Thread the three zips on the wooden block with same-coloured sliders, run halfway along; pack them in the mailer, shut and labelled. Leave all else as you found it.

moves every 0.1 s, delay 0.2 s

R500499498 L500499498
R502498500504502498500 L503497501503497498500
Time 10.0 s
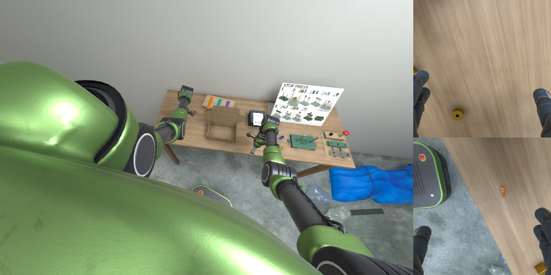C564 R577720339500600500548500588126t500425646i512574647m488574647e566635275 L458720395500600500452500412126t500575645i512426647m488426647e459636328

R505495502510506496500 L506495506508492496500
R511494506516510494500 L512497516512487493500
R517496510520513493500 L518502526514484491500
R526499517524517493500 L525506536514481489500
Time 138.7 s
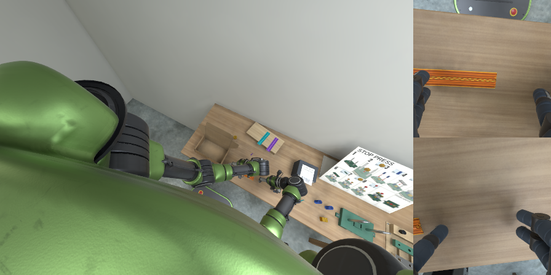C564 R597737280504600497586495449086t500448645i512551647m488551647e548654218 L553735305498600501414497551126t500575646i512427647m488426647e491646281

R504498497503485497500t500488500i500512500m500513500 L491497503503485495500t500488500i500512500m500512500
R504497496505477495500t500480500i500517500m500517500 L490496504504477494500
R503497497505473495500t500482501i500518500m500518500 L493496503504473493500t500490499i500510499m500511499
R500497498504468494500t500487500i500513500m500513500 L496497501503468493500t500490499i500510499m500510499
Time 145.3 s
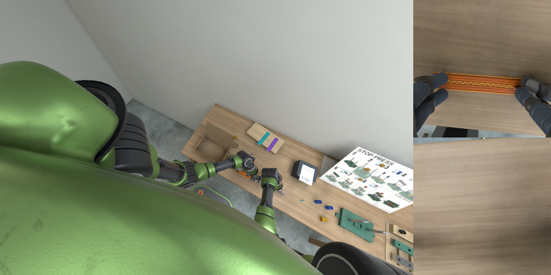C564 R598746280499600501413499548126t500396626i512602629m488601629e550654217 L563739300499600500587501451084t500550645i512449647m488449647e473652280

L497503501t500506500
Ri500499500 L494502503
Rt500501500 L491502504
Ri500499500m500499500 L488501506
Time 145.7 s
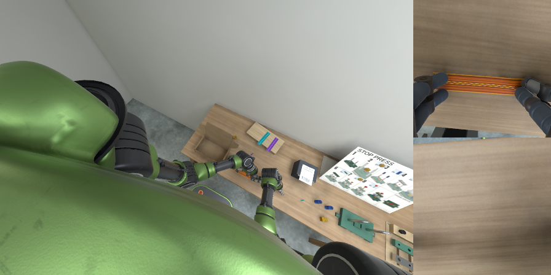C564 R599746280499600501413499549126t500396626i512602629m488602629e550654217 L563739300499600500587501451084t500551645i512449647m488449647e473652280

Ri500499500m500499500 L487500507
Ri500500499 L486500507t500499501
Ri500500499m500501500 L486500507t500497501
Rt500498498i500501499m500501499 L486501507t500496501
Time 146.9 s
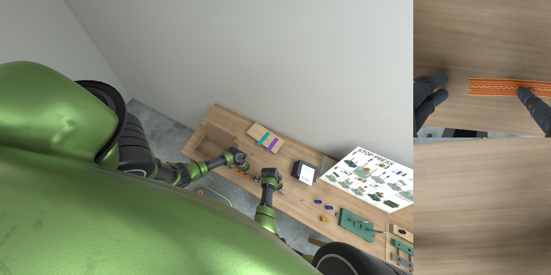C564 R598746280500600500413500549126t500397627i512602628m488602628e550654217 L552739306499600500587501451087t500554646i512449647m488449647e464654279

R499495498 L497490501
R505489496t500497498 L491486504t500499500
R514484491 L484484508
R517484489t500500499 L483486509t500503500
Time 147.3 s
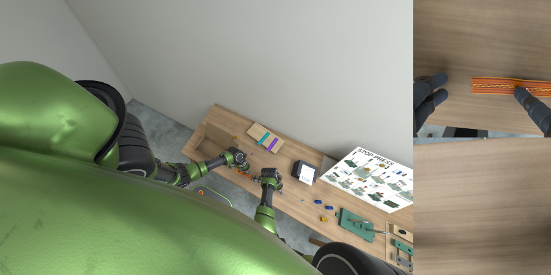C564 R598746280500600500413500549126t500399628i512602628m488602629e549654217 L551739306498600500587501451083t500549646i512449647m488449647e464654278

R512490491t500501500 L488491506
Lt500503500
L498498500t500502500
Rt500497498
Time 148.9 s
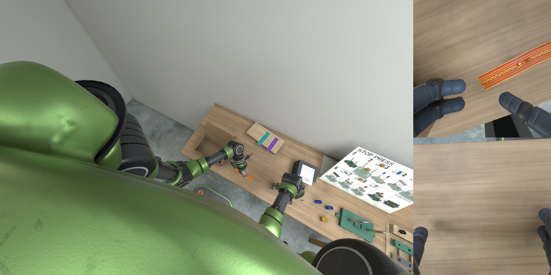C564 R622735269501600500411501546126t500422644i512576645m488576645e548654218 L549734307505600500547497412034t500526630i512475631m488475631e466653281

Rt500502502i500497502m500497502 L509503493503544497500t500498500i500501500m500501500
L509503493503544498500t500493497i500505498m500505498
Rt500497499 L509503494503544498500t500498500i500502500m500501500
L508502494503545498500t500496498i500503499m500504499
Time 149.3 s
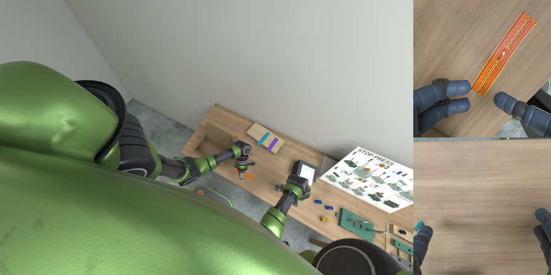C564 R626733267501600500410501544126t500428646i512573647m488573647e548654218 L552735304509600499498499400024t500521629i512479630m488480631e475651285

L508502494504545498500t500500502i500502501m500501501
L507502494504544499500t500498500i500502500m500502500
L506501495505544499500t500500502i500501501m500500501
L507501495505544499500
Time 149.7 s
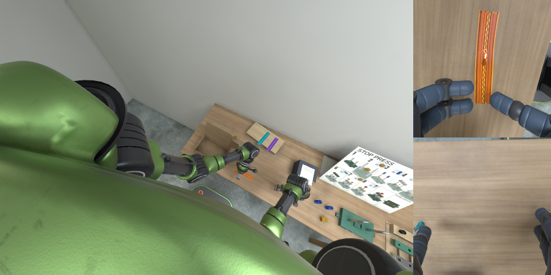C564 R626734267501600500410501544126t500425645i512574647m488574647e548654218 L555736302511599498448504415016t500517628i512483630m488484630e485648287

L506500496505544499500t500501501
L506500495504544500500
L507500495504544500500
L507500495505544500500
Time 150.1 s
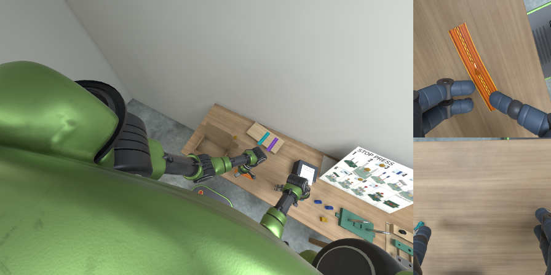C564 R625734267501600500410501544126t500425645i512574647m488574647e548654218 L558737301511599498416508446016t500517630i512484630m488484631e492646286

L507500496505544500500
L507499496505545500500
L507500495504545501500
L507500495504544501500
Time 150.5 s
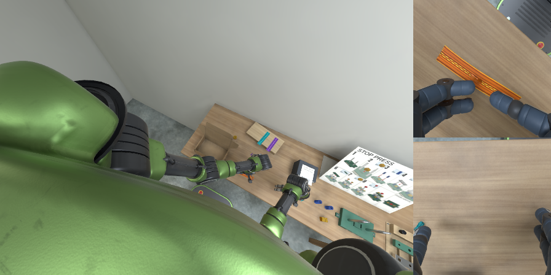C564 R625734267501600500410501544126t500425645i512574647m488574647e548654218 L560737300510599498401510495016t500517630i512484630m488484631e496644283

L507500495504544502500
L507500495504544502500
L507500495504544502500
L507501495503542502500
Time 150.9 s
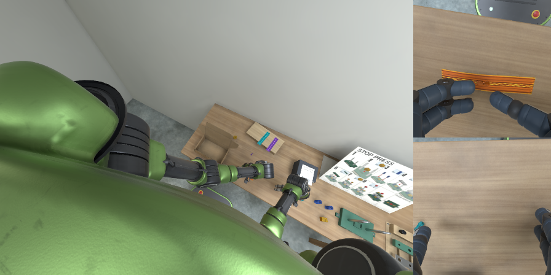C564 R625734267501600500410501544126t500425645i512574647m488574647e548654218 L563737298507600498414508551016t500517630i512484630m488484631e497644280

L506501495503539502500
L505502496502534503500
L503502497502530503500
L502502498501525503500
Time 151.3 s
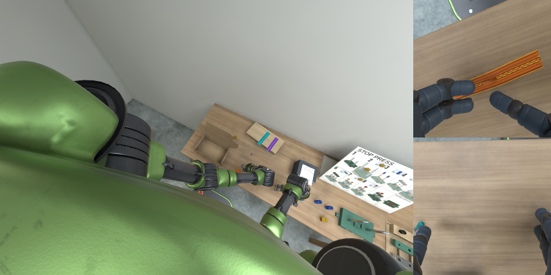C564 R625734267501600500410501544126t500425645i512574647m488574647e548654218 L566737297504600499449503586016t500517630i512484630m488484631e495645277

L500502499501517502500
hold
hold
hold
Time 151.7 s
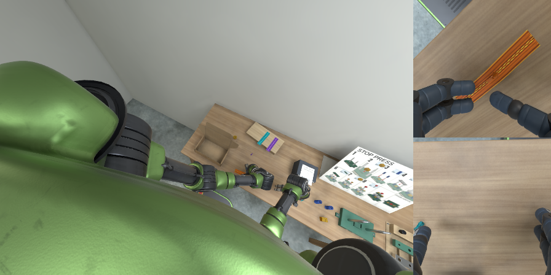C564 R625734267501600500410501544126t500425645i512574647m488574647e548654218 L567738296500600500477500597016t500517630i512484630m488484631e493646275

hold
L498506502500498499500
L498512504500496499500
L498515504
L499512503
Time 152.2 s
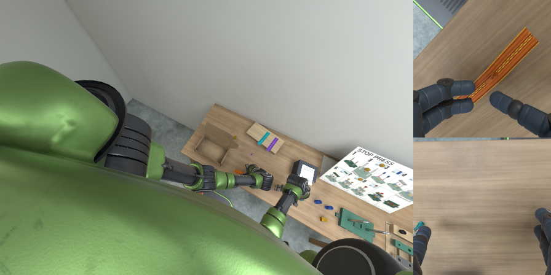C564 R625734267501600500410501544126t500425645i512574647m488574647e548654218 L567739296500600500479500598016t500517630i512484630m488484631e493646275

L498509501500499500500
L499506500
hold
hold
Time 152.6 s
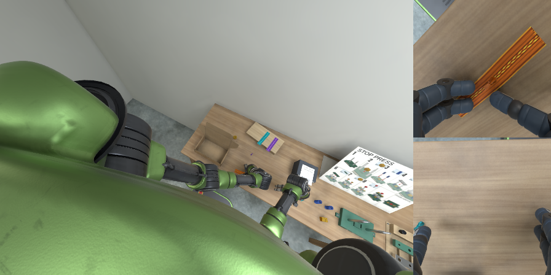C564 R625734267501600500410501544126t500425645i512574647m488574647e548654218 L567743297500600500476500597016t500517630i512484630m488484631e497644276

hold
hold
Lt500495500i500505500m500505500
hold
Lt500495500i500505500m500505500
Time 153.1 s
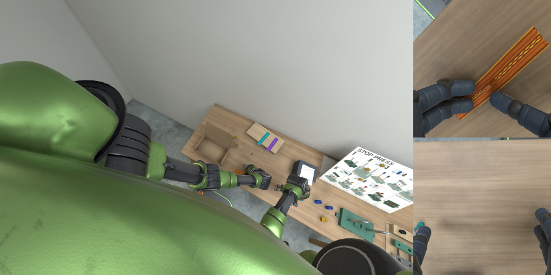C564 R625734267501600500410501544126t500425645i512574647m488574647e548654218 L567744297500600500476500597016t500517630i512484630m488484631e498644276

Lt500495500i500505500m500505500
Lt500495500i500505500m500505500
Lt500495500i500505500m500505500
Lt500495500i500505500m500505500
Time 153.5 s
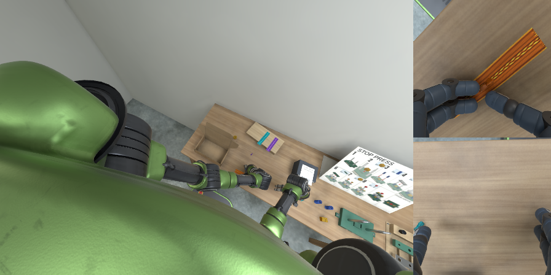C564 R625734267501600500410501544126t500425645i512574647m488574647e548654218 L567745297500600500476500597006t500512630i512489631m488489631e498644276

Lt500495500i500505500m500505500
Lt500495500i500505500m500505500
Lt500495500i500500499m500505500
L498500500t500496498i500504498m500503498
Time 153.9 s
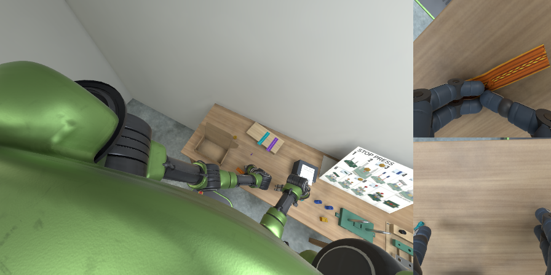C564 R625734267501600500410501544126t500425645i512574647m488574647e548654218 L567745297500600500476500597000t500506630i512494631m488494631e498644276

Lt500496497i500505497m500504497
Lt500496497
hold
L499498500
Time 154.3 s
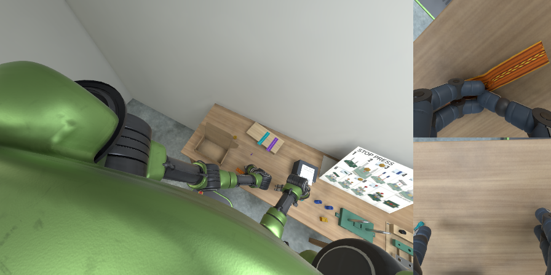C564 R625734267501600500410501544126t500425645i512574647m488574647e548654218 L567744297500600500476500597000t500504630i512494631m488496631e497644276

L499495500
L499487500
L499476500
L499468500
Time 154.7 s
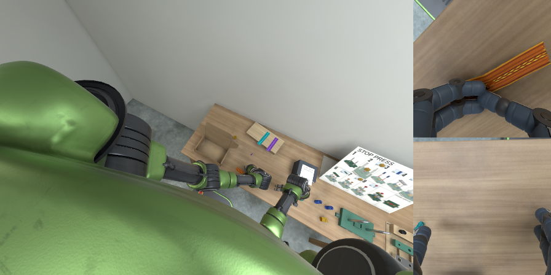C564 R625734268501600500410501544126t500425645i512574647m488574647e548654218 L567744298500600500476500597000t500504630i512495631m488496631e497644276

L498463499
L499462499
L499462499
R499499500 L499469500
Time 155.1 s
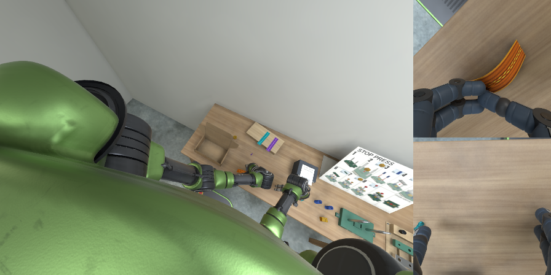C564 R625734267501600500410501544126t500425645i512574647m488574647e548654218 L567735298500600500476500597000t500504630i512495631m488496631e491647276

L499481500
L499491500
hold
hold
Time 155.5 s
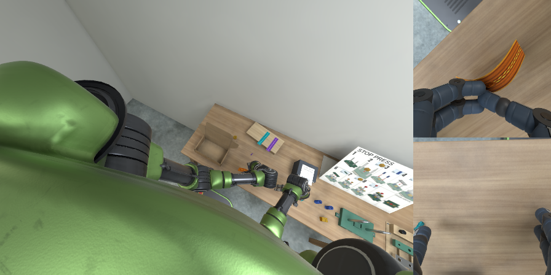C564 R626734268501600500410501544126t500425645i512574647m488574647e548654218 L567725298500600500476500597000t500504630i512495631m488496631e487648276

hold
hold
hold
hold
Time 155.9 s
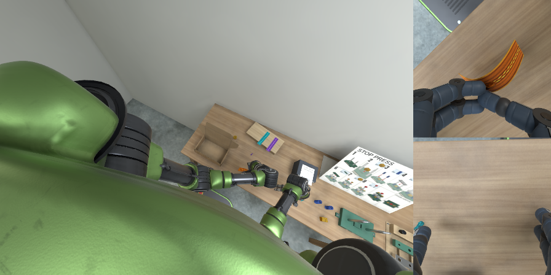C564 R625733268501600500410501544126t500425645i512574647m488574647e548654218 L567724298500600500476500597000t500504630i512495631m488496631e487648276

hold
hold
hold
hold
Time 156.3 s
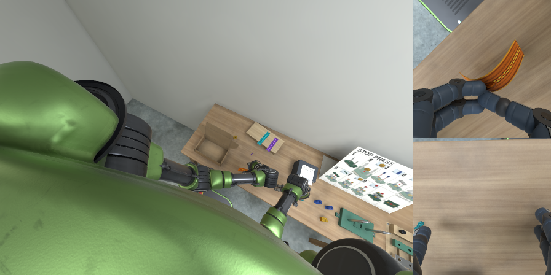C564 R625733268501600500410501544126t500425645i512574647m488574647e548654218 L567724298500600500476500597000t500504630i512495631m488496631e487648276

hold
hold
hold
hold
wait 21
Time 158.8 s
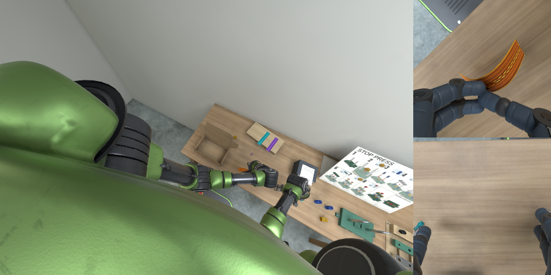C564 R625733268501600500410501544126t500425645i512574647m488574647e548654218 L567724298500600500476500597000t500504630i512495631m488496631e487648276

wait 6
L497495500502494496500
L495491501503487493500
L492489502504481490500
L490489503504477488500
L488490504503472487500
L486491505502468486500
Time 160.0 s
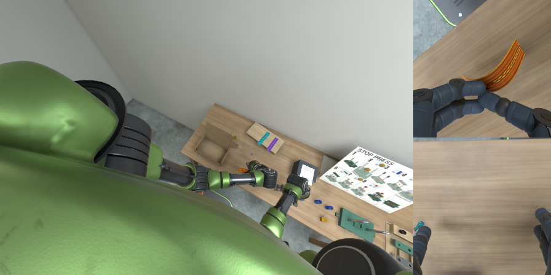C564 R625734268501600500410501544126t500425645i512574647m488574647e548654218 L566722298506600503465499594000t500504630i512495631m488496631e484649275

L484492507500464485500
L483492508499462485500
L481492509497461485500
L480492510496461485500
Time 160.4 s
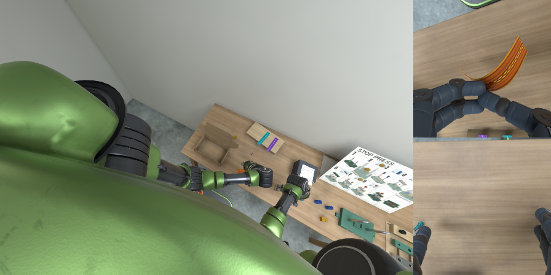C564 R626733268501600500410501544126t500425645i512574647m488574647e548654218 L563719300520597510435505576000t500504630i512495631m488496631e478651275

L478491512494461485500
L477490513493462485500
L477488514492462485500
L475487515491462485500
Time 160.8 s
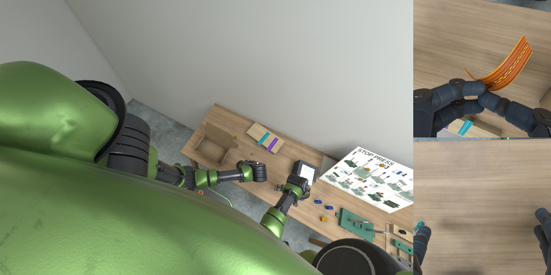C564 R626733268501600500410501544126t500425645i512574647m488574647e548654218 L557716303531594518411522539000t500504630i512495631m488496631e470653276

L474485516490462485500
L472484517489462485500
L470483519488463486500
L468482521487463486500
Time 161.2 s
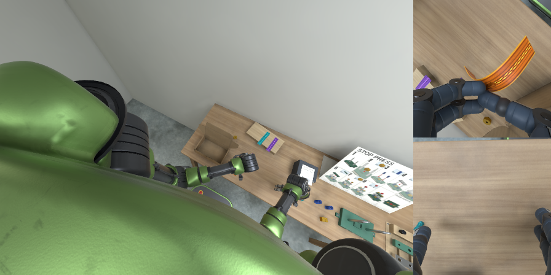C564 R626733268501600500410501544126t500425645i512574647m488574647e549654218 L549712309538590524408540495000t500504630i512495631m488496631e460654275

L466482524486463487500
L464483526486462487500
L461485528486462488500
L459488529485462490500
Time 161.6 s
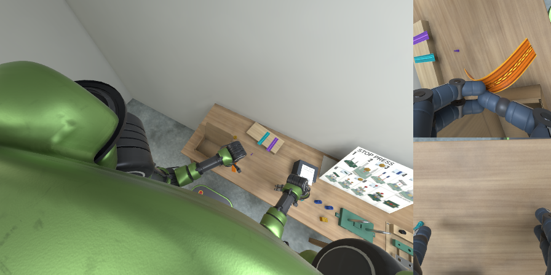C564 R626733268501600500410501544126t500425645i512574647m488574647e549654218 L539706316541587528428549452000t500504630i512495631m488496631e451654272

L457492531485462492500
L456497533485462494500
L457504533485463496500
L459511530486464498500
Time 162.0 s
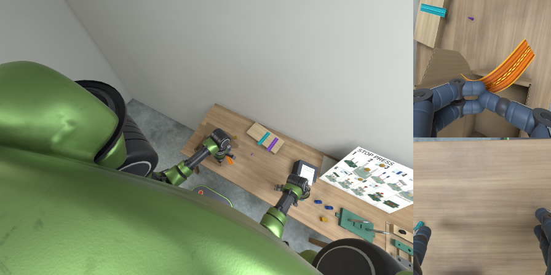C564 R626733268501600500410501544126t500425645i512574647m488574647e549654218 L526702326539587530463545418000t500504630i512495631m488496631e446654267

L466515525488467501500
L473517519490471503500
L482517513491475505500
L488516509493479505500
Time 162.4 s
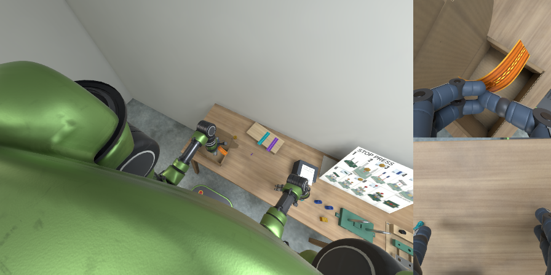C564 R626733268501600500410501544126t500425645i512574647m488574647e549654218 L512704336529591529503530405000t500504630i512495631m488496631e449654265

L494511505495485504500
hold
hold
L499500499
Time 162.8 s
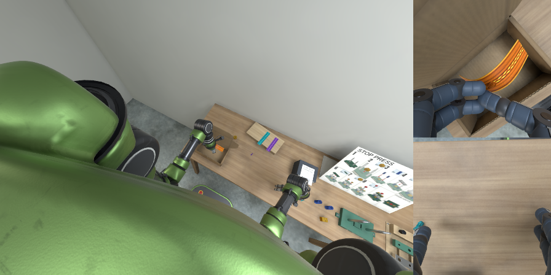C564 R626733267501600500410501544126t500425645i512574647m488574647e549654218 L507710340517595527526522406000t500504630i512495631m488496631e451654267

hold
hold
hold
hold
hold
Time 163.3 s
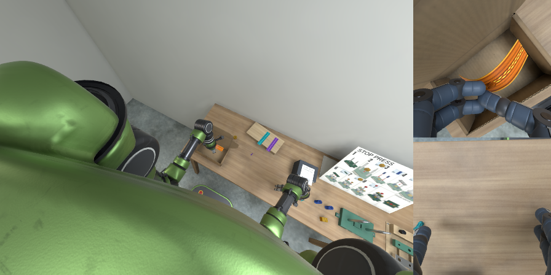C564 R626733267501600500410501544126t500425645i512574647m488574647e549654218 L507711340515595526528521407000t500504630i512495631m488496631e451654267

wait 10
L500518499497500502500
L500536499494500503500
L500551499492500504500
L500555500494500503500
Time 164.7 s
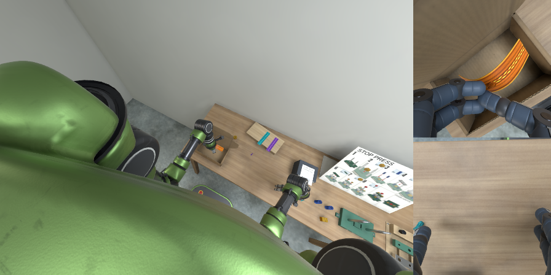C564 R626733268501600500410501544126t500425645i512574647m488574647e549654218 L507712340515595526528521406000t500504630i512495631m488496631e451654268

L500554499496500502500
L499550499
L499540498
L499529498
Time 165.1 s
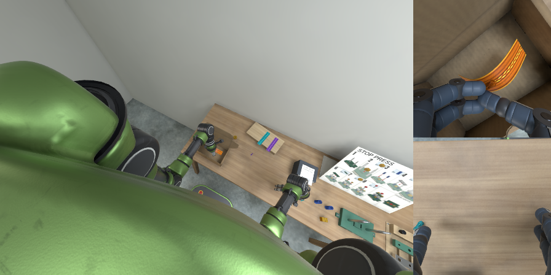C564 R626733267501600500410501544126t500425645i512574647m488574647e549654218 L507730340511598518528515405000t500504630i512495631m488496631e454654273

L499517499
hold
hold
hold
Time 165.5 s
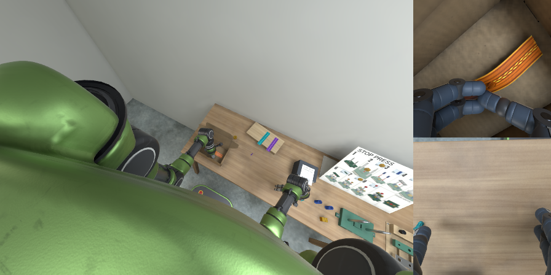C564 R626733267501600500410501544126t500425645i512574647m488574647e549654218 L507741340511598518528514405000t500504630i512495631m488496631e456654277

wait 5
Lt500496497i500504498
Lt500501498i500499499m500498499
Lt500509499i500493499m500492499
Lt500513500i500489500m500488500
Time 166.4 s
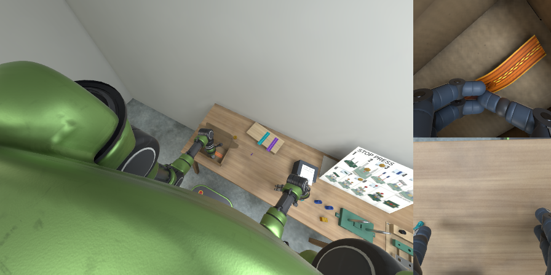C564 R626733267501600500410501544126t500425645i512574647m488574647e549654218 L507742340511598518528514405000t500504630i512495631m488496631e456654277

hold
hold
hold
hold
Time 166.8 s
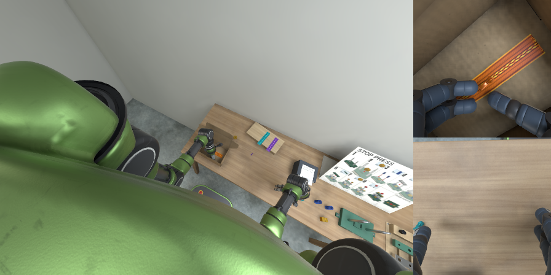C564 R626733267501600500410501544126t500425645i512574647m488574647e549654218 L507742340511598518528514405013t500516630i512486631m488486631e456654277

hold
L500498500
L500496500
L500492499
L499486499
L499475499
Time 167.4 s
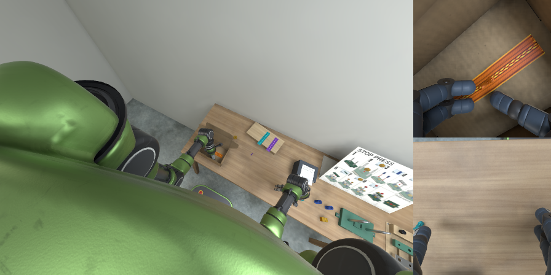C564 R626733267501600500410501544126t500425645i512574647m488574647e549654218 L507741340511598518528514405016t500517630i512484631m488484631e456654277

L499465500
L499458499501500499500
L499456499503500499500
L499456498504500498500
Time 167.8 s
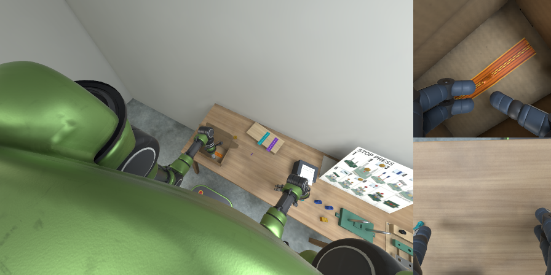C564 R626733267501600500410501544126t500425645i512574647m488574647e549654218 L507734340511598518528514405016t500517630i512484631m488484631e455654275

L500461499504500498500
L499474499
hold
hold
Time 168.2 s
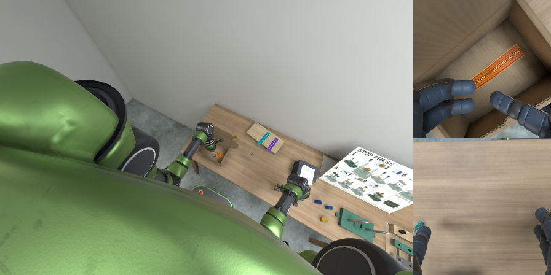C564 R626733267501600500410501544126t500425645i512574647m488574647e549654218 L507720340513597521528517406016t500517630i512484631m488484631e452654270

hold
hold
hold
hold
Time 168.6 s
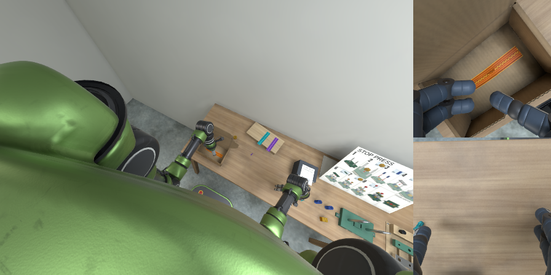C564 R626733267501600500410501544126t500425645i512574647m488574647e549654218 L507717340513597522528518406016t500517630i512484631m488484631e452654269

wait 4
L500499499
hold
hold
hold
R501498499500503500500t500506500i500494500m500494500 L499493499500498500500t500505500i500494500m500494500
R502496499500506500500t500513500i500488500m500488500 L499486499500495499500t500514500i500486500m500486500
R504495498500509500500i500489500m500489500 L499477499500491497500t500521508i500478508m500478508
R504495498500509500500t500511500i500489500m500489500 L499471499499486496500t500525515i500478514m500478514
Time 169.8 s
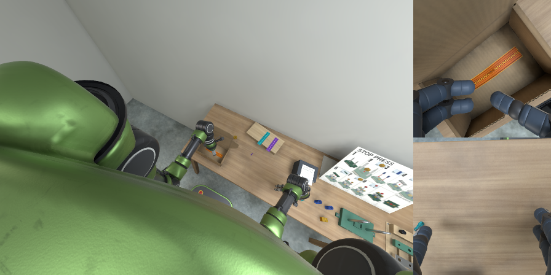C564 R626733267501600500411501545126t500428646i512571647m488571647e549654218 L507716340513597522529518406020t500519630i512482631m488482631e452654269

R505496497500510500500t500512500i500489500m500489500 L499468499499482495500t500526514i500477513m500477513
R505497498500510500500t500512500i500489500m500489500 L499469499499479494500t500528509i500473509m500473509
R507499498500511500500t500512500i500489500m500489500 L500472499499478493500t500528503i500470504m500470504
R507500497500512501500t500511497i500489499m500489499 L500476499499479493500t500521500i500476501m500476501
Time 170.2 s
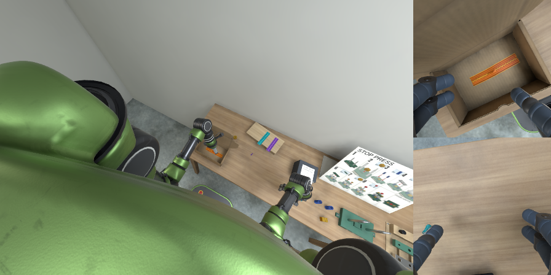C564 R628732267501600499416501555096t500443646i512556647m488556647e550654220 L507706340513596524545516412076t500549644i512455644m488455644e451654267

R508502496500512501500t500512492i500489495m500489495 L500480500499480493500t500513499i500485499m500485499
R509502496500513500500t500513487i500489490m500488490 L499484499499481494500
R509502496500514500500t500513487i500487485m500487485 L499490499500487496500i500498500m500498500
R509503495500516500500t500512491i500489488m500489488 L499495499500493498500
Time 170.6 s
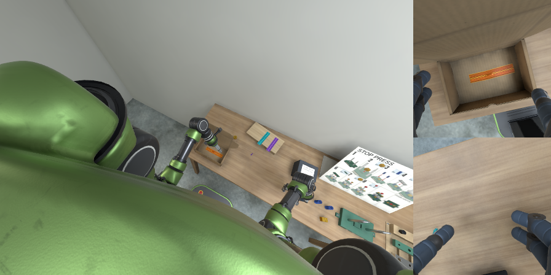C564 R630732266500600499425501566067t500458641i512542645m488542644e553654223 L507699340515595526566510426126t500574645i512427646m488427646e449654263

R509503495500517500500t500511495i500489493m500490493
R509504495500517500500t500509498i500490497m500490497
R509503495500517500500t500512499i500489499m500489499
R509502495500518500500t500506500i500489500m500489500
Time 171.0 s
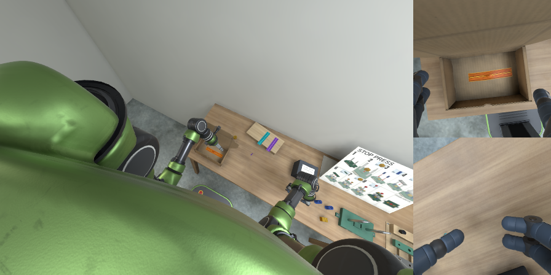C564 R633733265500600499438501579039t500472630i512529631m488529631e557654226 L507697340515595527573508432126t500575645i512426647m488426646e448653260

R509501495500518500500t500505500i500495500m500495500
R508501495500518500500t500503500i500495500m500495500
R509501495500518500500t500504499i500499499m500499499
R509501495500518500500t500502500i500498500m500498500
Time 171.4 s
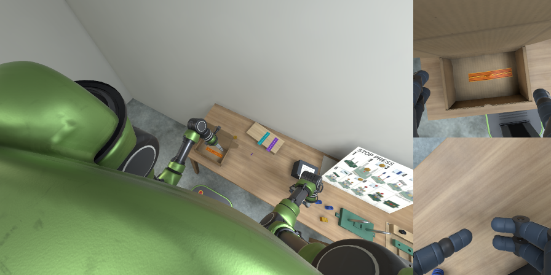C564 R637734263500600499456501590021t500481630i512518631m488518631e562653229 L507697340515595527573508432126t500575645i512426647m488426647e448653260

R510501495500518500500
R510500495500518500500i500499500
R510500495500519500500m500499500
R510500495500519500500
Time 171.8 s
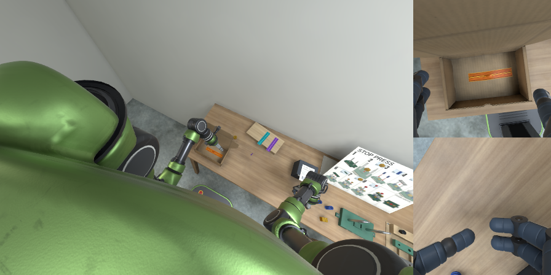C564 R639735262500600500473501596016t500483629i512517631m488517631e567652232 L507697340515595527573508432126t500575645i512426647m488426647e448653260

R511499496500518500500
R512499496500517500500
R513499497500517500500
R512500496500517500500
